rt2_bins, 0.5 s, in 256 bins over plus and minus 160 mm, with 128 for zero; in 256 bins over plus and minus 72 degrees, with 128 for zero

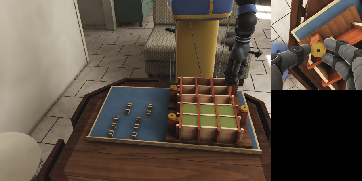R 772 115 871, 1 -1 -100, 77 -63 1, 22, tips 0 -23 176, 15 22 178, -15 21 178. Camera 1769 -151 1493, -81 -16 -57, -14 99 -8

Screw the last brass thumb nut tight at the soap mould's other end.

0 129 128 127 129 128 69 248 128 137 124 128 121 125 128 121 125
